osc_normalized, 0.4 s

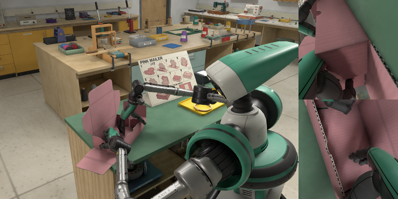R 587 -46 37, -22 -28 -93, 60 71 -36, 96, tips 14 -13 123, 21 107 124, 5 107 124, -12 108 121, -29 106 101. L 621 145 38, 86 16 -48, -22 97 -7, 0, tips 18 -37 108, 19 -51 107, 6 -45 63, -10 -43 56, -22 -42 50. Base. Camera -133 835 734, 52 -74 -43, -82 -58 0

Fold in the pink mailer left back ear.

[-0.016, -0.010, 0.048, 0.006, 0.001, -0.024, -1.00, 0.003, -0.007, 0.000, 0.000, 0.000, 0.000, 0.000, 0.000, 0.000, 0.000, 0.000, 0.000, 0.000, 0.000, 0.000, 0.001, -0.023, 0.000, -0.001, -0.005, -0.033, 0.99, 0.000, 0.000, 0.000, 0.000, 0.000, 0.000, 0.000, 0.000, 0.000, 0.000, 0.000, 0.000, 0.000, 0.000, 0.000, 0.000, 0.000, 0.000]
